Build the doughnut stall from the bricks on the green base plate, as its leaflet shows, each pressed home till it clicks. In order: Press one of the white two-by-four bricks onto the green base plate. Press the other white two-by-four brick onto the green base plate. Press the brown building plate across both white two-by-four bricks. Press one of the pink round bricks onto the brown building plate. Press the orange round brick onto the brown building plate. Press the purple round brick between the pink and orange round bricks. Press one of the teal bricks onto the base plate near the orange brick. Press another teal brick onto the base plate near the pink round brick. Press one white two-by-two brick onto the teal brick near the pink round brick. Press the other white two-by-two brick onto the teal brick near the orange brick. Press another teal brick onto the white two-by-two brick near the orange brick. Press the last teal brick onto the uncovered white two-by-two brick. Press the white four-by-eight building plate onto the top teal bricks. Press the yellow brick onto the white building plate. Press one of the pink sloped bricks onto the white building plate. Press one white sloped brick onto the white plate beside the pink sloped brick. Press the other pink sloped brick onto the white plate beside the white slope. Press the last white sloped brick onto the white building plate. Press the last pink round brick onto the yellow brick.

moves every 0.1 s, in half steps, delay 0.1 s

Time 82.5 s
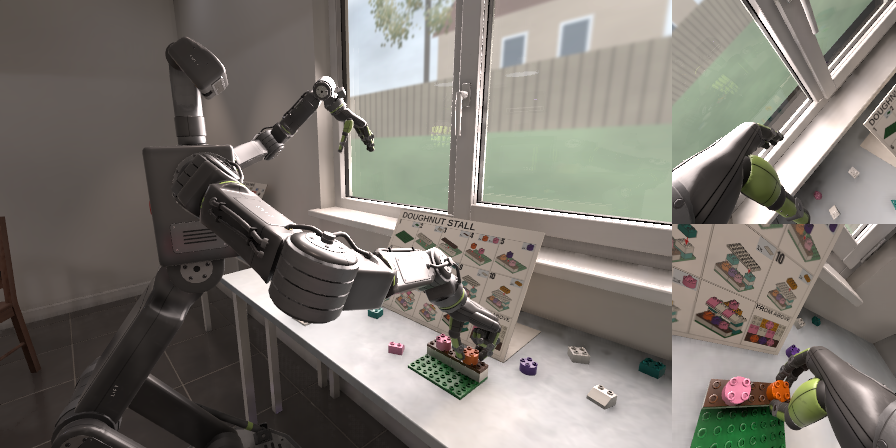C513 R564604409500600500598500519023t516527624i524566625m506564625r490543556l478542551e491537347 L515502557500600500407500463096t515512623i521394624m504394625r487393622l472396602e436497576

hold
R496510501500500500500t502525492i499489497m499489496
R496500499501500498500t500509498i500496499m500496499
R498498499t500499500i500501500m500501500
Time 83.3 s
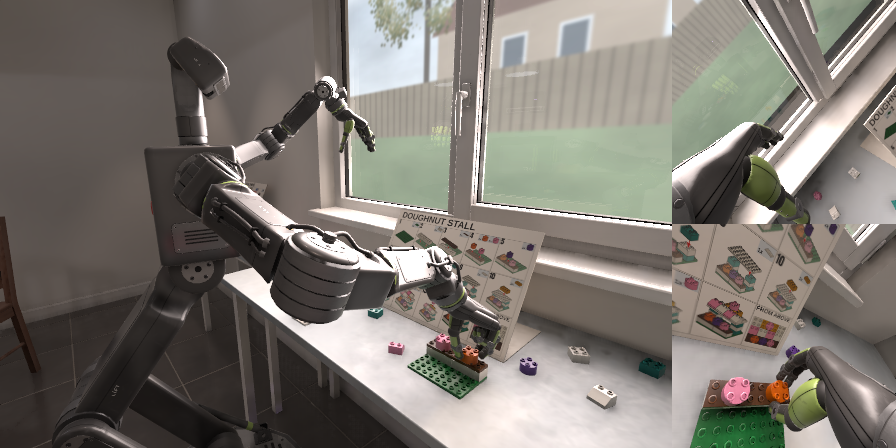C513 R564602409500600500598500520030t516523624i524569625m506568625r490543556l478542551e491536347 L516502557500600500407500463096t515512623i521394624m504394625r487393622l472396602e436497576

R549460495502504501500t499494500i500505500m500507500r500499503l500499502
R573484491499504502500r500498507l501499505e536504535
R587508493498504501500t499499500
R591518508498504499500
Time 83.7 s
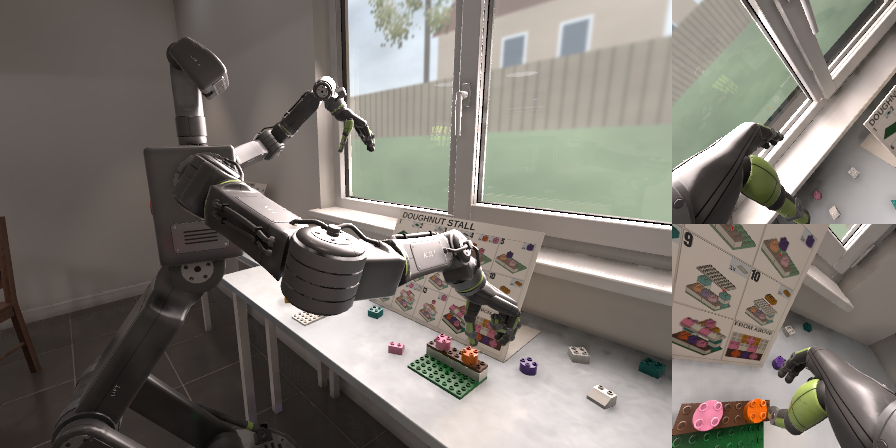C513 R577596407499600500598501517044t515517624i524576625m506576625r490541562l478540555e498536353 L515502557500600500407500463096t515512623i521394624m504394625r487393622l472396602e436497576

R583522521501502498500r500500502l500500502
R560528523501502496500r500500502l500500502
R535534516
R515526506499500496500
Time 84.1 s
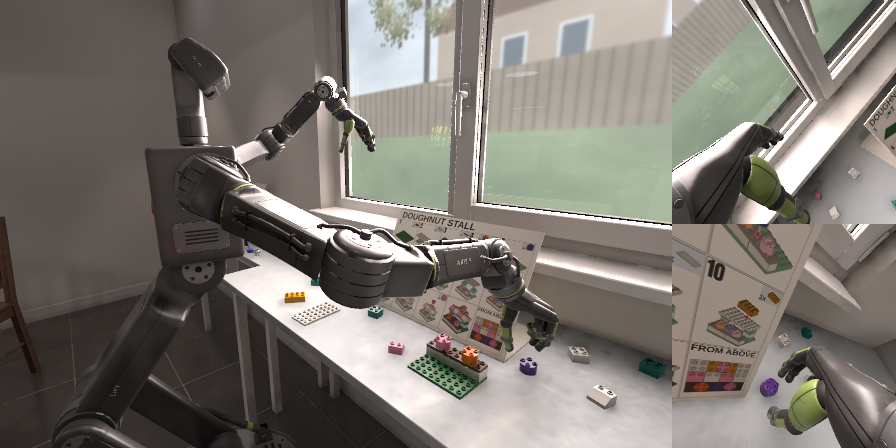C513 R592601411499600501599501516043t515517624i524576625m506576625r490540565l479540558e505540364 L516502557500600500407500463096t515512623i521394624m504394625r487393622l472396602e436497576

R504514501l500499501
hold
hold
R498498501500500500500
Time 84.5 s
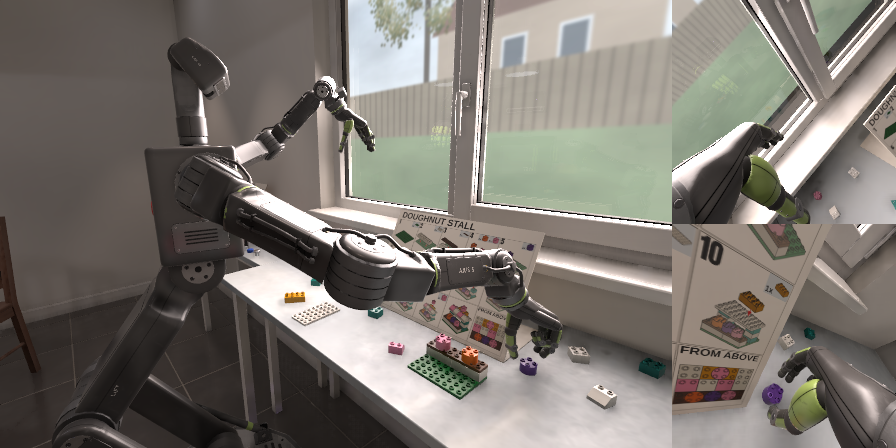C513 R594605411500600500599500516043t515517624i524576625m506576625r490540566l478539559e506542367 L515502557500600500407500463096t515512623i521394624m504394625r487393622l472396602e436497576

hold
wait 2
R498506499500502500500
R501516498
R500522500500502500500
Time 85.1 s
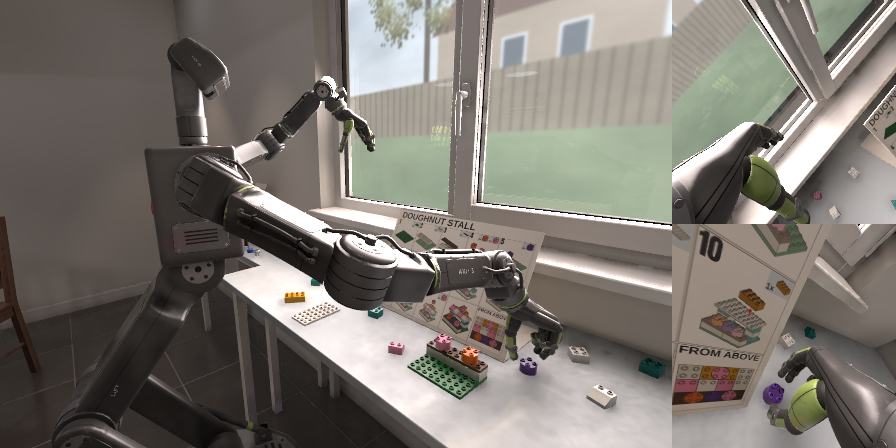C513 R594607411500600500599500515043t515517624i524576625m506576625r490540566l478539559e506543368 L515502557500600500407500463096t515512623i521394624m504394625r487393622l472396602e436497576

R498522501t500505500i500496500m500496500
R496516501
R498506499t500505500m500496500
R498500499t500504500i500497500m500496500
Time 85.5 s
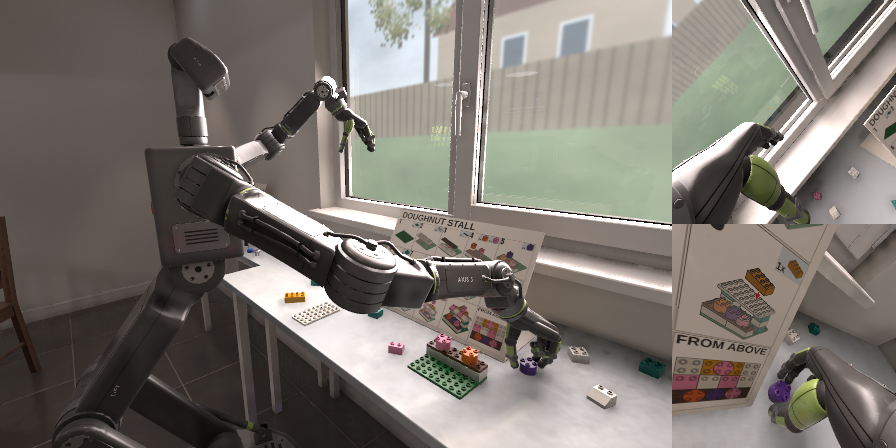C513 R594611412500600500599500514036t515521624i523572625m506572625r490540566l478539559e506545369 L516502557500600500407500463096t515512623i521394624m504394625r487393622l472396602e436497576

Rt500504500i500497500m500496500
R498498499t500504500m500496500
R498498499t500504500i500497500m500496500
Rt500499500i500497501m500501500
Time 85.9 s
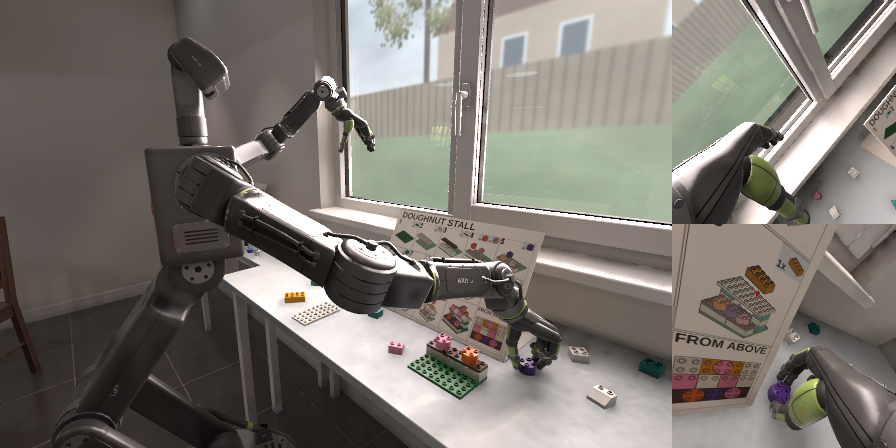C513 R594611411500600500599500514029t515525624i523569625m506569625r490540566l478539559e506545369 L515502557500600500407500463096t515512623i521394624m504394625r487393622l472396602e436497576

Rt500499500i500497501m500501500
Ri500496500
hold
R498496499t501509498i500496499m500496499r500500499l501500499
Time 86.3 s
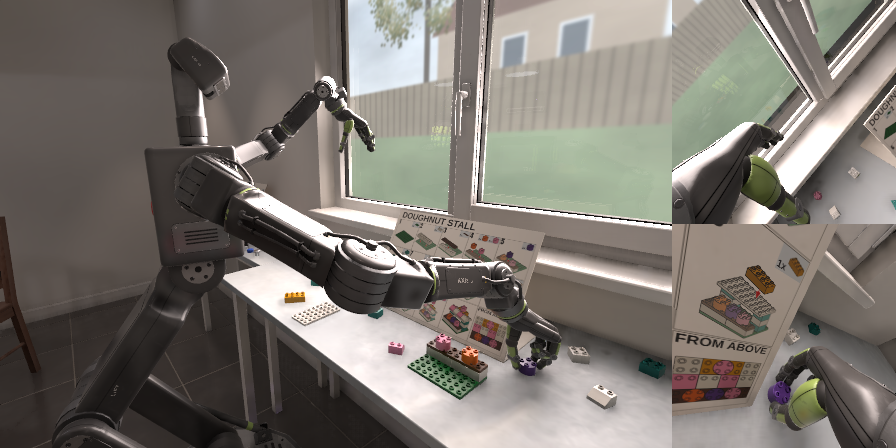C513 R594611411500600500599500514029t515524625i524566626m506569625r490540566l478539559e506545369 L515502557500600500407500463096t515512623i521394624m504394625r487393622l472396602e436497576

R498486499t501516496i499494498m500494498r500500497l501500497
R496472499t501517496i499493498m500493498
R486456498500494500500t501518495i499491497m500493497r500500497
R474446497499488502500t502520494i498489497m499491497r500500497l501501497
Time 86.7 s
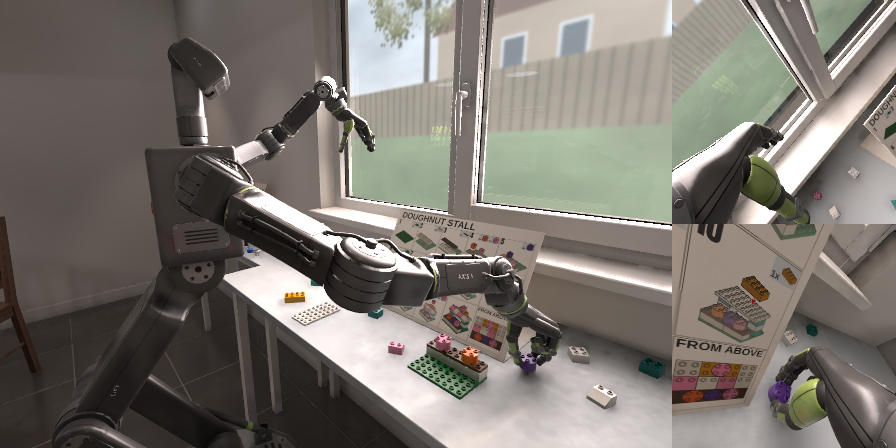C513 R593606411500600500599500516025t515527624i524566625m506568625r491540563l479539557e505543367 L516502557500600500407500463096t515512623i521394624m504394625r487393622l472396602e436497576

R458450495501480502500t503521493i498488496m499490496
R441462496501472502500t503523492r500500497e473470447
R425470508501466502500t503525492i498486496m500488496r500500497l500500498
R415466524502462501500t503528490i498484495m500487495l500500498
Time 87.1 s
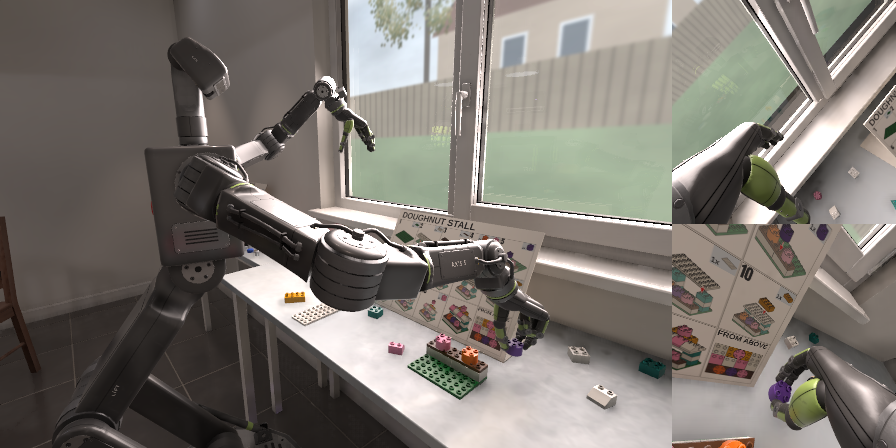C513 R584598410499600500595501531024t515528624i524565625m506567624r491540560l480540554e501538359 L515502557500600500407500463096t515512623i521394624m504394625r487393622l472396602e436497576

R409466531500462500500t503530489m500486495r499501497
R412468532501464498500l500501499
R429488524500470500500l500501499
R451508513500478500500
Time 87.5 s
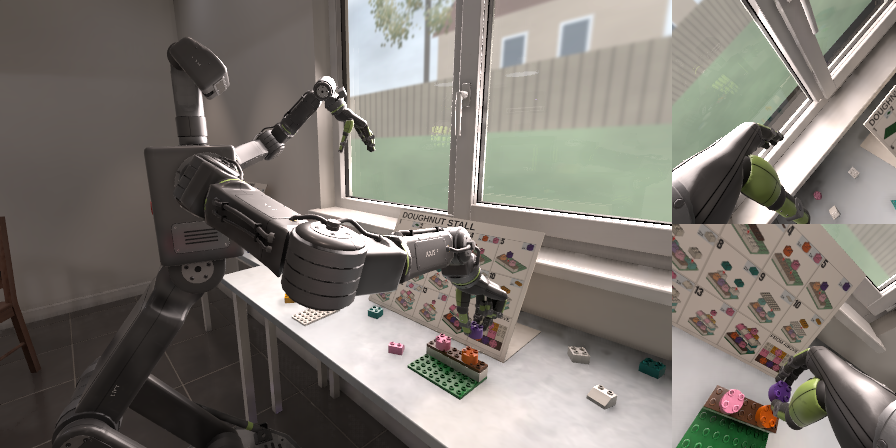C513 R564592417500600500582500558023t515528624i524565625m506567625r490541557l479541552e493532347 L515502557500600500407500463096t515512623i521394624m504394625r487393622l472396602e436497576

R473516507500488500500t503527490i498486495m500488495r500501499l500501499
R489512503t503521493i498489496m500491496
R498506501r500501499
Ri498489497r500502499
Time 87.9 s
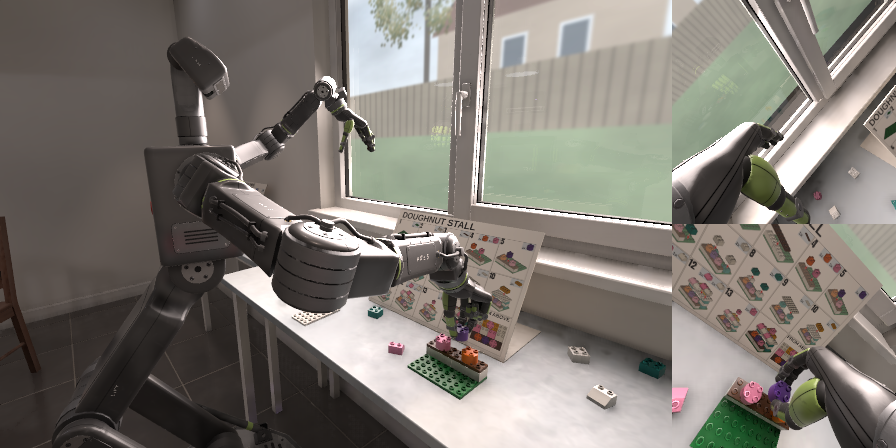C513 R561595418500600500579500562024t515528624i524565625m506567624r490541557l478542551e492533346 L516502557500600500407500463096t515512623i521394624m504394625r487393622l472396602e436497576

R498498499
hold
hold
hold
R496502501
